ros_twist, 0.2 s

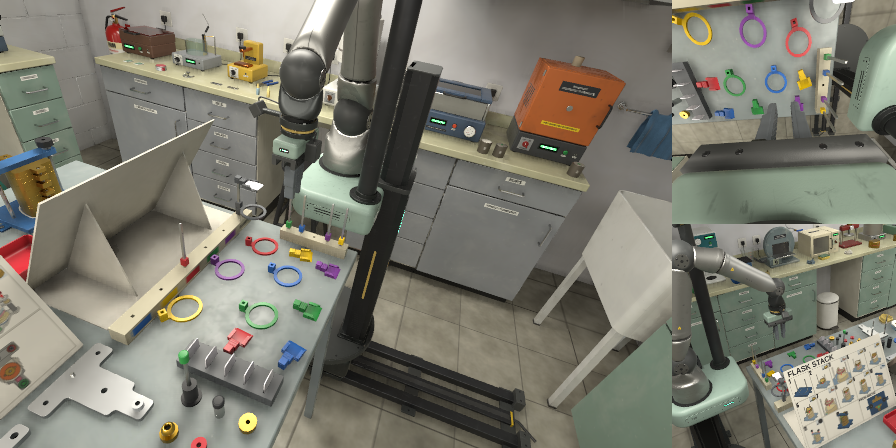R 44 409 217, 0 1 -100, 0 -100 -1, 18. Base. Camera -189 986 591, 18 -79 -58, -94 -32 14

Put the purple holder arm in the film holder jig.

twist: {linear: {x: -0.125, y: -0.239, z: -0.026}, angular: {x: 0.00, y: 0.00, z: 0.00}}
gripper: {position: 0.018}
cmd_vel: {linear: {x: 0.000, y: 0.000}, angular: {z: 0.00}}
